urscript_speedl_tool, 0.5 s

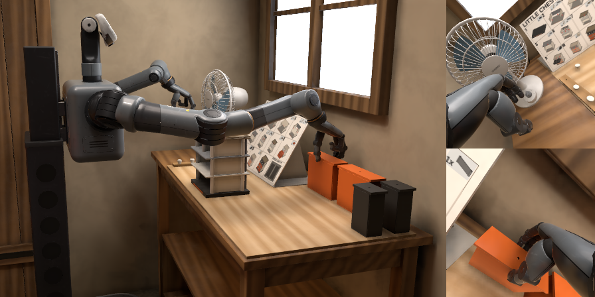R 364 372 1611, 0 100 0, 95 0 31, 51, tips 17 9 124, 26 77 125, 6 77 125, -13 40 67. L -177 303 2148, 0 100 0, -93 0 -36, 50, tips 17 -13 123, 27 -80 124, 6 -80 124, -13 -40 67. Base. Camera 1262, 0 21 98, 100 -1 0

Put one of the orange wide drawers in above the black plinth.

speedl(in_tool([0.000, -0.002, -0.026, 0.00, 0.00, 0.00]), a=5) # right
rq_move(167) # right
set_thumb([0.002, 0.040, -0.004]) # right
set_index([-0.002, -0.012, -0.002]) # right
set_middle([0.000, -0.013, -0.005]) # right
set_ring([0.000, 0.001, -0.009]) # right
speedl(in_tool([0.012, 0.007, -0.029, -0.01, 0.00, 0.09]), a=5) # left
rq_move(121) # left
set_thumb([0.000, 0.000, 0.000]) # left
set_index([0.000, 0.000, 0.000]) # left
set_middle([0.000, 0.000, 0.000]) # left
set_ring([0.000, 0.000, 0.000]) # left
set_base([0.000, 0.000, 0.000])
